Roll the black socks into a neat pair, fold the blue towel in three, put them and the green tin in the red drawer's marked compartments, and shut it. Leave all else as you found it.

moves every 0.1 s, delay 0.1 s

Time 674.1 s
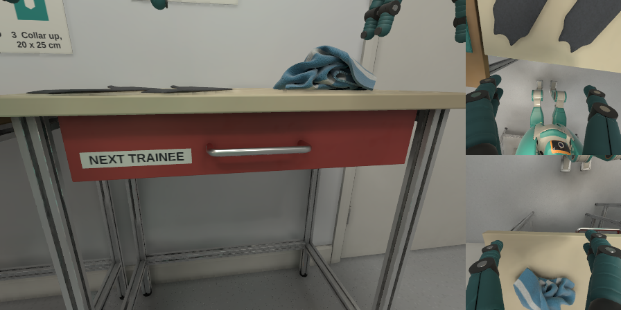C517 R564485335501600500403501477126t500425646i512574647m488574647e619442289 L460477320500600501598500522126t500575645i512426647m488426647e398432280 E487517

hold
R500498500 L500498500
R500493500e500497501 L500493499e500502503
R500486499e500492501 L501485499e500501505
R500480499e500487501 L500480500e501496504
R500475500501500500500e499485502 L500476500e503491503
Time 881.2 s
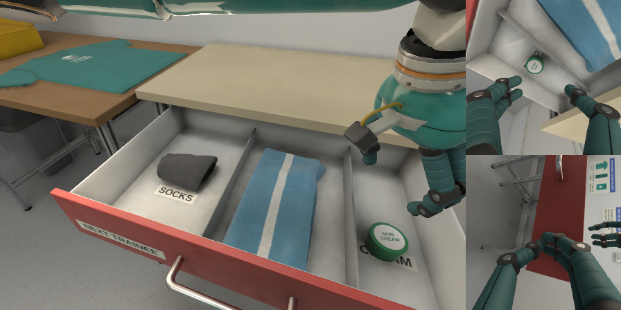C540 R552584251476534591492406533000t500496645i512506646m488506646e570527132 L553554302528596510468499595068t500543645i512458646m488458646e462499300 E520540

hold
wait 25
R500501513501502500500 L481494504500504502500t500495500i500505500m500505500
R500502526503503500500 L462487509499509504500
R500501532503503501500 L454485512499511505500t500495500i500505500m500505500
R501502532503503501500 L454486511499511505500t500495500i500505500m500505500
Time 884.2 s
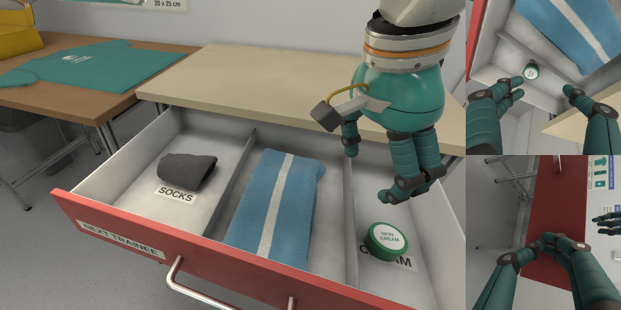C540 R552584258478532592493405531000t500496645i512506646m488504646e569531136 L543551304525597508476499597060t500539645i512462646m488462646e456497303 E520540

R506502539504505501500 L456485511500511505500t500499500i500501500m500501500
R510502545506508501500 L456485511500511506500t500494499i500504500m500504500
R514503550507509500500 L455485511499511506500t500498500e465481508
R516504551507509500500 L455485511499511505500t500494500i500504500m500505500
R518503552507509501500e464521550 L455486511500512505500t500500501i500501500m500501500
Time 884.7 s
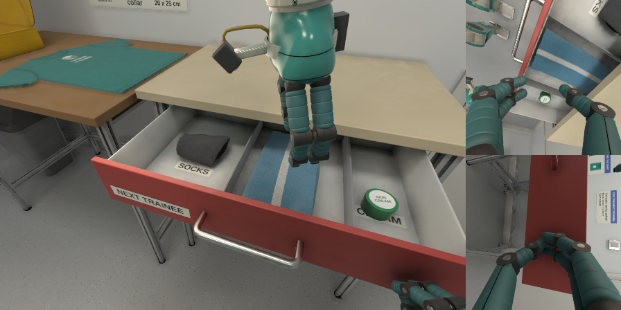C540 R556585277488523597497403523000t500496645i512506646m488504645e560542152 L520543309517598504494497600051t500534645i512466646m488466647e436489309 E520540

R518503552506510501500 L456485511500512505500
R518503552505509500500 L456486511499511506500t500502500
R518503552505508500500 L456486511499511506500
R518503552505507500500 L456485511500511506500
R517503552504507500500e493497562 L455485511500511505500
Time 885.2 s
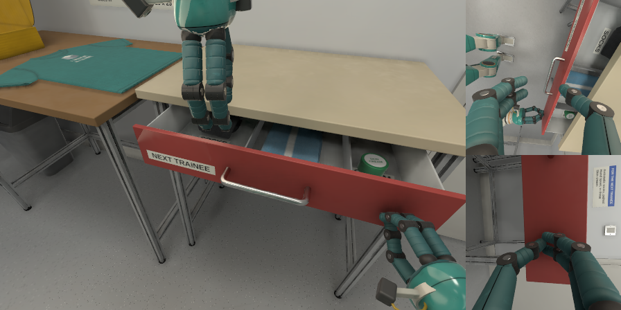C540 R567585308505510599501401510000t500496645i512506646m488504646e544550181 L494534315508600501518498598050t500534646i512467646m488467647e417480308 E520540

R517503552504507499500e502492563 L455486510499511505500
R517503551504507499500e506487564 L459487510499510505500
R515502544503506500500e508484558 L475491506500506504500
R511502534502504500500 L491498502
R508501525501503500500
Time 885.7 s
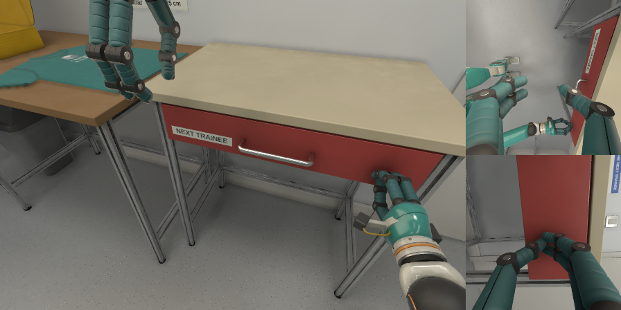C540 R575586331516502599500400502000t500496645i512506646m488505646e544545214 L475528320500600500534500594050t500534645i512467646m488467647e402471304 E520540

R506500519501502500500
R506500516
R505500515
R504500510500500500500
hold
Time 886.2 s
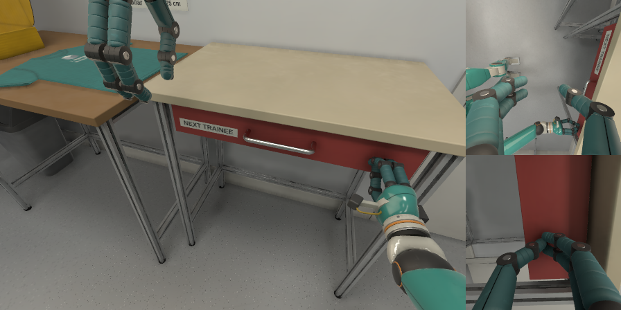C540 R579587341519500598500400500000t500496645i512506646m488505646e551537230 L474528320500600500534500594050t500534645i512467646m488467647e402471304 E520540

hold
hold
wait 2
R502500503
R502500505
hold
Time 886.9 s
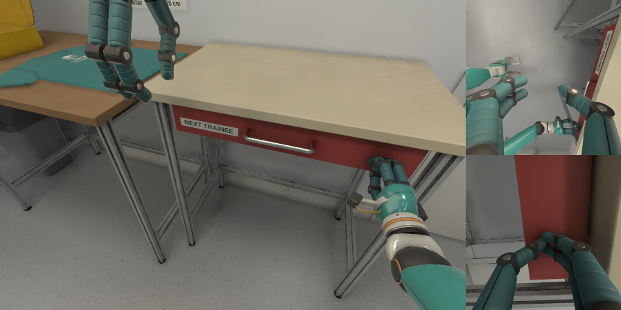C540 R579587342519500598500400500000t500496645i512506646m488505645e552536232 L474528320500600500534500594050t500534645i512467646m488467647e402471304 E520540

hold
R503499504t500506497i500496498m500497499
Rt500510495i500493497m500493498
Ri500492496 L501500501
R502500502i500493497
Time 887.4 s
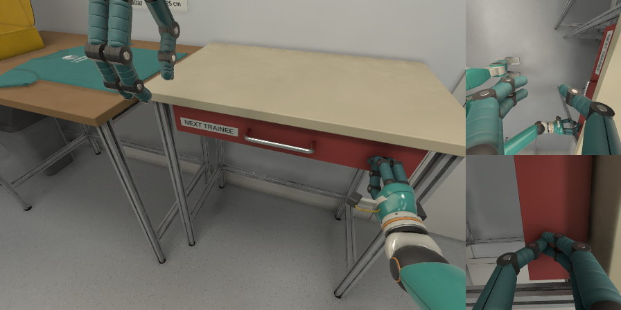C540 R579587343520500598500400500000t500498644i512505646m488504644e553535233 L474528320500600500534500594050t500534645i512467646m488467647e402471304 E520540

R500501493t500500498i500501499m500501500
R496501483t500485501i500514501m500514502
R493500476500500500500t500475501i500517500m500518501
R493498473499500500500t500476502i500521501m500522502
R496495468497499500500
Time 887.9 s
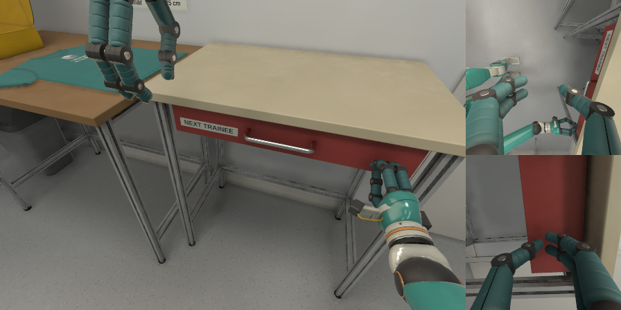C540 R577587336519500598500400500010t500487645i512514646m488513646e546541223 L475528320500600500534500594050t500534645i512467646m488467647e402471304 E520540

R498491464494498500500t500493500e496518441
R501486462491497501500e518516433
R503482462489496502500 L500500500
R503481461488495502500
R502481461487494502500e581486449
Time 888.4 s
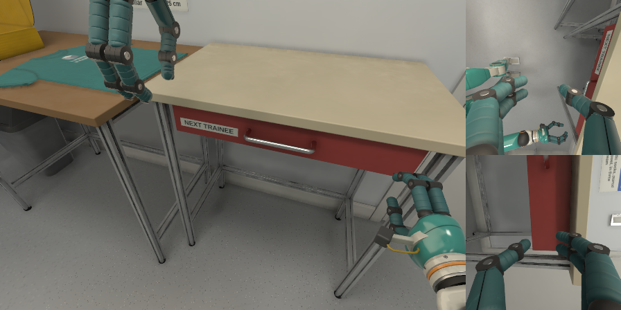C540 R577581317515515598502401514040t500471645i512528646m488528647e552550191 L474528320500600500534500594050t500534645i512467646m488467647e402471304 E520540

R501486469489495502500
R500494485
R500498498499499500500
hold
hold
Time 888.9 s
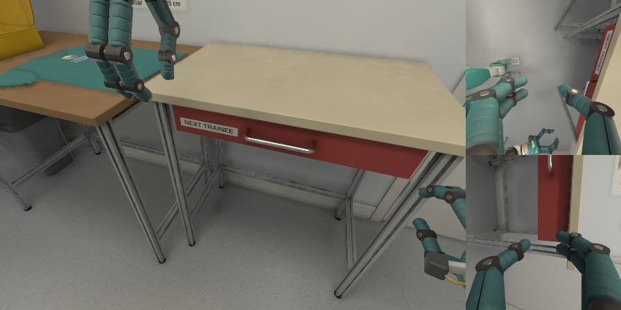C540 R576577304509530595503405529040t500471645i512528646m488528647e576544175 L474528320500600500534500594050t500534645i512467646m488467647e402471304 E520540

hold
hold
hold
hold
hold
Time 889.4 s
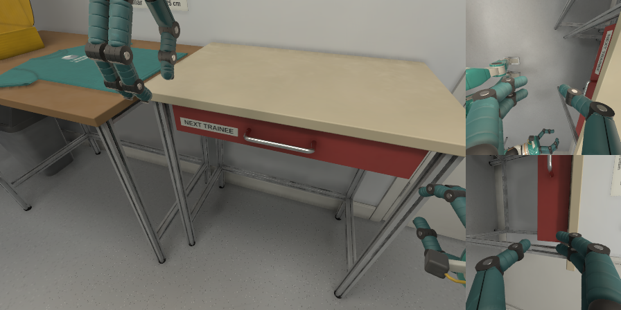C540 R576576304509529595503404529040t500471645i512528646m488528647e576544176 L474528320500600500534500594050t500534645i512467646m488467647e402471304 E520540

hold
hold
hold
hold
hold
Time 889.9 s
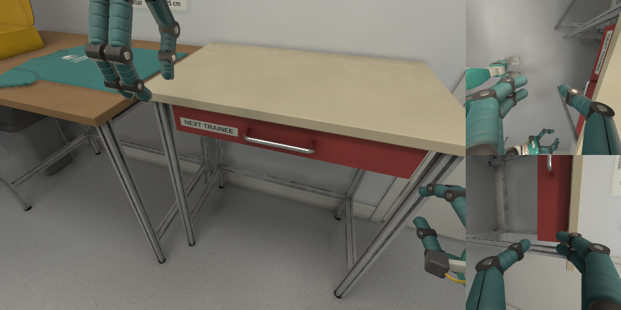C540 R576576304509529595503404529040t500471645i512528646m488528647e576544176 L474528320500600500534500594050t500534645i512467646m488467647e402471304 E520540

done
